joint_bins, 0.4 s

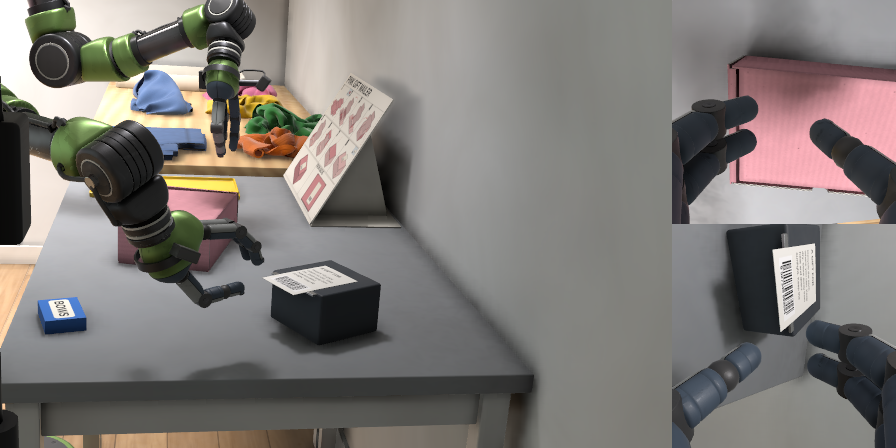R joints 33 21 68 24 -82 -77, 637 -384 895, 67 60 -43, 31 29 90, 28, tips 0 -23 145, 12 22 147, -12 22 147. L joints -8 12 103 39 -104 108, 526 92 963, 5 3 -100, -4 -100 -3, 32, tips 0 25 145, 12 -24 147, -12 -24 147. Torso joints 696. Base. Camera 795 -1470 1284, -3 96 -28, 100 6 7

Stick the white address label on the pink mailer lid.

128 127 129 128 128 128 55 128 128 128 128 128 128 128 128 128 128 128 129 128 128 128 65 128 128 128 128 128 128 128 128 128 128 128 128 128
